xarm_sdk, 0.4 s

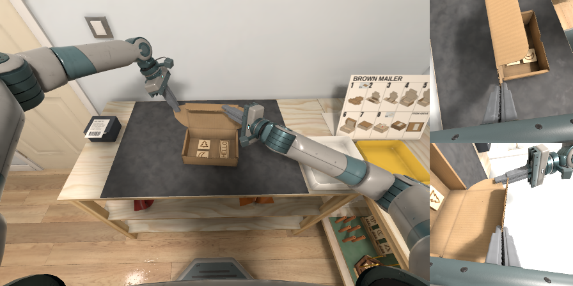R 681 -55 231, 79 57 -23, 29 -2 96, 2. L 738 146 188, -3 -35 -94, -99 11 -2, 2. Base. Head -1 52. Camera 132 -2 717, 62 -1 -79, -2 -100 0
right.set_servo_cartesian([680.8, -54.9, 231.0, 103.3, -10.5, 123.3])
right.set_gripper_position(14)
left.set_servo_cartesian([737.6, 145.8, 187.8, -179.1, -20.3, -96.9])
left.set_gripper_position(12)
base.move(0.0, 0.0, 0.0)
head.move(-1.1, 51.7)

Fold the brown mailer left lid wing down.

right.set_servo_cartesian([687.0, -55.4, 243.2, 120.1, -22.7, 117.6])
right.set_gripper_position(0)
left.set_servo_cartesian([736.6, 144.3, 188.1, -179.2, -20.1, -97.3])
left.set_gripper_position(0)
